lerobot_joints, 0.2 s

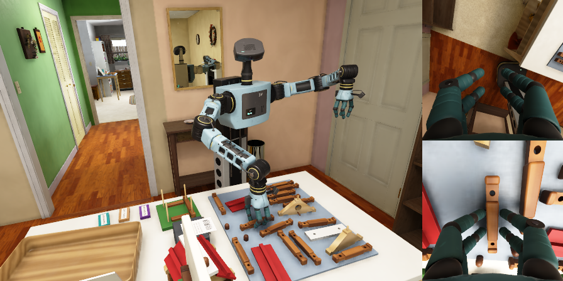R joints 79 55 -99 68 91 -71 27, 534 -411 30, 0 0 -100, 97 -24 0, 22, tips 19 -19 131, 19 19 131, -19 19 131, -19 -20 131. L joints 101 61 -80 99 -82 108 -49, 465 295 302, 0 0 -100, 0 -100 0, 27, tips 19 22 131, 19 -22 131, -19 -22 131, -19 22 131. Torso joints 702. Base. Camera 1081 -997 674, -76 54 -36, 59 80 -5
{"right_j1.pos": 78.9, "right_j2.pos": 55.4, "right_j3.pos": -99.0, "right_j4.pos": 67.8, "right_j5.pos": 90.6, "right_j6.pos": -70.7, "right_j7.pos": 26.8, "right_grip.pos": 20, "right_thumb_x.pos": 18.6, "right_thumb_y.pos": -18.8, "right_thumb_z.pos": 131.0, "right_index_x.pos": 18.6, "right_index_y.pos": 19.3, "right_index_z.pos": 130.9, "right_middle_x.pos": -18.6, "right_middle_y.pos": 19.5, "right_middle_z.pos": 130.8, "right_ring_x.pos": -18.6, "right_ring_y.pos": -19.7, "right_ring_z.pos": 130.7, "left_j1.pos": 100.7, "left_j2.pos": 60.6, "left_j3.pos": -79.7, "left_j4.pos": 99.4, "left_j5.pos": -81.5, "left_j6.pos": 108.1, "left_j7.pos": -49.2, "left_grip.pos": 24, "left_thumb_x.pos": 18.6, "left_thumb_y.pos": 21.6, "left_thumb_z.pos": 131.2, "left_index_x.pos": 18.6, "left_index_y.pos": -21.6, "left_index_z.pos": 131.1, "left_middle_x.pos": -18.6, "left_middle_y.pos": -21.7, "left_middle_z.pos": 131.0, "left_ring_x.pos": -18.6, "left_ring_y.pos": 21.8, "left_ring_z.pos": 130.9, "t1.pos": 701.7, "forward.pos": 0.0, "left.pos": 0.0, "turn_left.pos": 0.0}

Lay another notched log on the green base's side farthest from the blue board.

{"right_j1.pos": 78.9, "right_j2.pos": 55.4, "right_j3.pos": -99.0, "right_j4.pos": 67.9, "right_j5.pos": 90.6, "right_j6.pos": -70.6, "right_j7.pos": 26.8, "right_grip.pos": 11, "right_thumb_x.pos": 18.6, "right_thumb_y.pos": -12.7, "right_thumb_z.pos": 131.0, "right_index_x.pos": 18.6, "right_index_y.pos": 13.3, "right_index_z.pos": 130.9, "right_middle_x.pos": -18.6, "right_middle_y.pos": 14.7, "right_middle_z.pos": 130.8, "right_ring_x.pos": -18.6, "right_ring_y.pos": -14.9, "right_ring_z.pos": 130.7, "left_j1.pos": 100.7, "left_j2.pos": 60.6, "left_j3.pos": -79.7, "left_j4.pos": 99.4, "left_j5.pos": -81.5, "left_j6.pos": 108.1, "left_j7.pos": -49.2, "left_grip.pos": 24, "left_thumb_x.pos": 18.6, "left_thumb_y.pos": 21.8, "left_thumb_z.pos": 131.3, "left_index_x.pos": 18.6, "left_index_y.pos": -21.6, "left_index_z.pos": 130.6, "left_middle_x.pos": -18.6, "left_middle_y.pos": -22.1, "left_middle_z.pos": 130.6, "left_ring_x.pos": -18.6, "left_ring_y.pos": 22.2, "left_ring_z.pos": 130.6, "t1.pos": 701.7, "forward.pos": -0.1, "left.pos": 0.1, "turn_left.pos": 0.0}
